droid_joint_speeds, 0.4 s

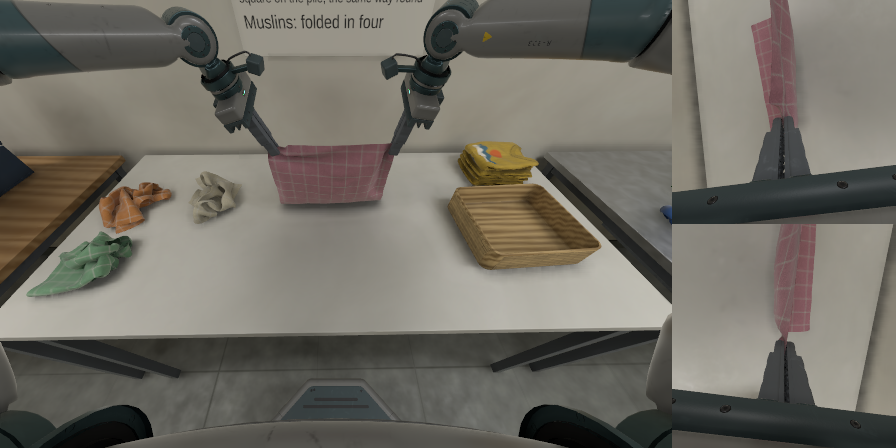R joints 117 34 -110 98 -76 70 -30, 674 -151 252, 23 13 -96, 97 -2 23, 2. L joints 117 40 -110 98 109 -62 -36, 674 162 251, 23 -31 -92, -97 -4 -23, 3. Torso joints 652. Base. Head 0 49. Camera 134 0 575, 66 0 -75, 0 -100 0

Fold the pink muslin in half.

[-0.02, 0.12, -0.08, 0.46, -0.18, -0.12, 0.35, 0.98, -0.02, 0.15, -0.09, 0.44, -0.21, 0.14, 0.29, 0.95, 0.001, 0.000, 0.000, 0.000, 0.00, 0.00]
